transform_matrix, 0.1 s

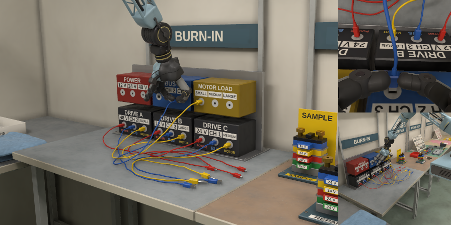R 913 -24 1043, 38 10 -92, -18 98 4, 8, tips 0 -17 157, 30 123 158, 0 14 160, -30 123 158. Camera -127 -1266 1330, 62 76 -20, 77 -63 -3
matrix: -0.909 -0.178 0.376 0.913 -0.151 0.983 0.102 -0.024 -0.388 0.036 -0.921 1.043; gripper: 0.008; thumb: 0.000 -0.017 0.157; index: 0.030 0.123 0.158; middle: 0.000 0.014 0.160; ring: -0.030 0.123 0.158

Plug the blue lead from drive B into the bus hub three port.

matrix: -0.908 -0.187 0.375 0.921 -0.159 0.982 0.105 -0.023 -0.388 0.036 -0.921 1.043; gripper: 0.000; thumb: 0.000 0.000 0.146; index: 0.030 0.124 0.158; middle: 0.000 -0.015 0.140; ring: -0.030 0.128 0.153
